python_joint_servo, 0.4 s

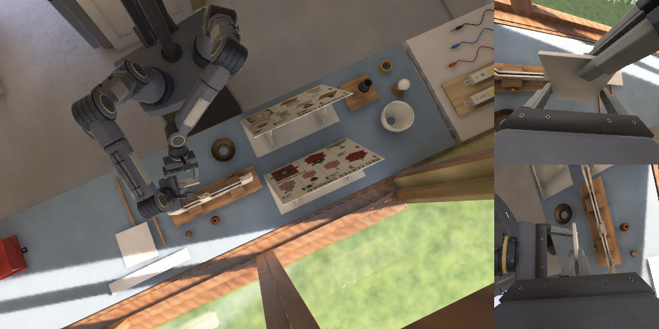R joints 1 31 -10 75 4 83 -76, 499 -249 306, -15 35 -93, 90 -34 -27, 5. L joints -36 57 23 87 102 -36 -86, 472 -246 249, 51 -38 -77, -27 -92 28, 94. Torso joints 588. Base. Camera 704 -101 1520, -12 7 -99, 56 83 0
right.servo_j([0.009, 0.539, -0.175, 1.308, 0.074, 1.449, -1.321])
right.gripper.move(0.005)
left.servo_j([-0.636, 0.991, 0.394, 1.512, 1.777, -0.636, -1.502])
left.gripper.move(0.094)
torso.move(0.588)
base.move(0.000, 0.000, 0.000)

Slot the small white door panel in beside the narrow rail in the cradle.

right.servo_j([0.007, 0.537, -0.174, 1.312, 0.074, 1.448, -1.318])
right.gripper.move(0.000)
left.servo_j([-0.637, 0.991, 0.393, 1.512, 1.776, -0.635, -1.501])
left.gripper.move(0.110)
